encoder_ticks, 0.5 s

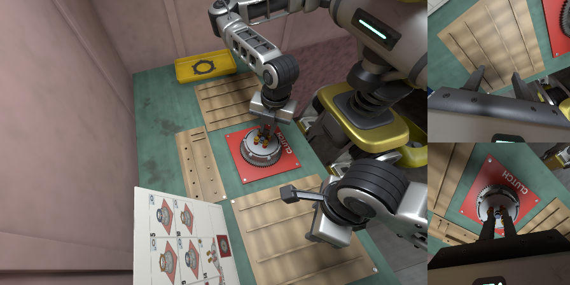R joints 79 17 -91 119 -101 91 52, 296 -4 104, 0 0 -100, -76 65 0, 18. L joints 106 75 -115 134 -93 81 -164, 309 273 127, 0 0 -100, -67 -74 0, 60. Torso joints 467. Base. Camera 505 312 599, -7 -54 -84, -96 26 -9
2947,2241,1014,3397,897,3088,2642,18,3256,2900,742,3572,987,2964,187,60,467,0,0,2048

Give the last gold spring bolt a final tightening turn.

2968,2276,993,3391,908,3060,2209,18,3256,2900,742,3572,987,2964,187,60,467,0,0,2048
